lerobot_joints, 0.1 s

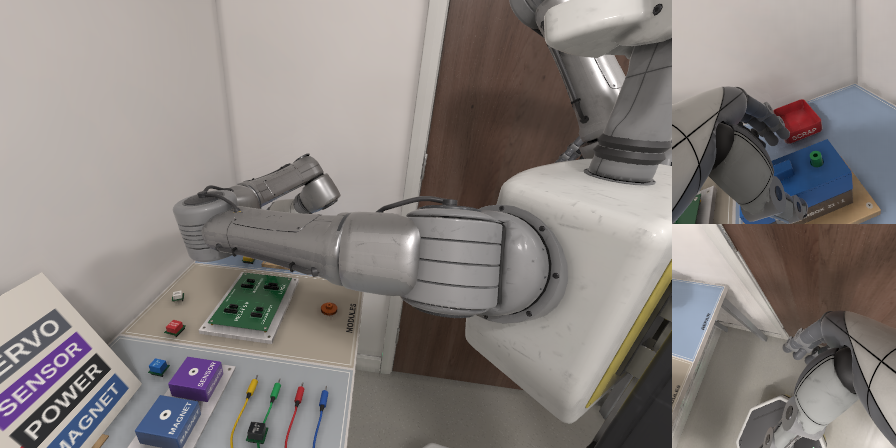R joints 145 18 95 133 -127 -96 -58, 236 -334 388, -3 74 -67, 70 -46 -55, 104, tips 9 -10 133, 25 112 135, 7 113 135, -11 113 131. L joints 68 48 -62 97 -150 92 -65, 733 200 95, 39 -8 -92, -60 -78 -19, 70, tips 12 -8 134, 25 -93 135, 6 -95 135, -11 -96 131. Torso joints 653. Base. Camera -97 487 534, 78 -45 -44, -49 -87 3
{"right_j1.pos": 144.9, "right_j2.pos": 17.9, "right_j3.pos": 95.2, "right_j4.pos": 132.7, "right_j5.pos": -127.3, "right_j6.pos": -95.7, "right_j7.pos": -58.0, "right_grip.pos": 100, "right_thumb_x.pos": 8.7, "right_thumb_y.pos": -10.1, "right_thumb_z.pos": 133.0, "right_index_x.pos": 24.9, "right_index_y.pos": 112.3, "right_index_z.pos": 134.9, "right_middle_x.pos": 6.5, "right_middle_y.pos": 112.7, "right_middle_z.pos": 135.3, "right_ring_x.pos": -11.4, "right_ring_y.pos": 113.2, "right_ring_z.pos": 131.3, "left_j1.pos": 68.3, "left_j2.pos": 48.2, "left_j3.pos": -62.0, "left_j4.pos": 96.6, "left_j5.pos": -150.5, "left_j6.pos": 92.3, "left_j7.pos": -65.2, "left_grip.pos": 67, "left_thumb_x.pos": 11.7, "left_thumb_y.pos": -8.4, "left_thumb_z.pos": 134.1, "left_index_x.pos": 24.6, "left_index_y.pos": -93.3, "left_index_z.pos": 135.4, "left_middle_x.pos": 6.4, "left_middle_y.pos": -94.9, "left_middle_z.pos": 135.3, "left_ring_x.pos": -11.3, "left_ring_y.pos": -96.0, "left_ring_z.pos": 131.3, "t1.pos": 653.2, "forward.pos": 0.0, "left.pos": 0.0, "turn_left.pos": 0.0}

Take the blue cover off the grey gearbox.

{"right_j1.pos": 144.9, "right_j2.pos": 17.9, "right_j3.pos": 95.2, "right_j4.pos": 132.7, "right_j5.pos": -127.3, "right_j6.pos": -95.7, "right_j7.pos": -58.1, "right_grip.pos": 100, "right_thumb_x.pos": 8.8, "right_thumb_y.pos": -9.9, "right_thumb_z.pos": 133.1, "right_index_x.pos": 24.9, "right_index_y.pos": 112.2, "right_index_z.pos": 134.9, "right_middle_x.pos": 6.5, "right_middle_y.pos": 112.7, "right_middle_z.pos": 135.4, "right_ring_x.pos": -11.4, "right_ring_y.pos": 113.0, "right_ring_z.pos": 131.4, "left_j1.pos": 66.8, "left_j2.pos": 47.4, "left_j3.pos": -63.1, "left_j4.pos": 95.9, "left_j5.pos": -152.2, "left_j6.pos": 91.0, "left_j7.pos": -63.9, "left_grip.pos": 57, "left_thumb_x.pos": 12.6, "left_thumb_y.pos": -13.4, "left_thumb_z.pos": 134.1, "left_index_x.pos": 24.6, "left_index_y.pos": -86.3, "left_index_z.pos": 135.4, "left_middle_x.pos": 6.5, "left_middle_y.pos": -86.9, "left_middle_z.pos": 135.3, "left_ring_x.pos": -11.3, "left_ring_y.pos": -88.0, "left_ring_z.pos": 131.3, "t1.pos": 653.2, "forward.pos": 0.0, "left.pos": 0.0, "turn_left.pos": 0.0}
